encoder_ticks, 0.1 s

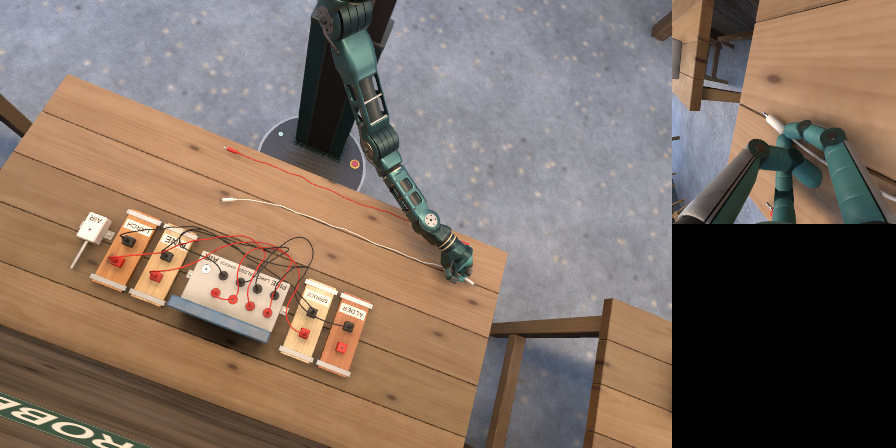R joints -55 40 44 90 -15 89, 441 611 15, 23 65 -72, -25 -67 -70, 15, tips 0 29 106, 8 4 150, -8 5 150. Torso joints 637. Base. Camera 818 119 1194, -31 5 -95, -34 93 16
1423,2506,2544,3068,1877,3060,15,0,29,106,8,4,150,-8,5,150,637,0,0,2048

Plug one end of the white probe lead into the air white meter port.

1423,2501,2560,3059,1871,3061,0,0,29,106,-2,0,144,2,0,144,637,0,0,2048
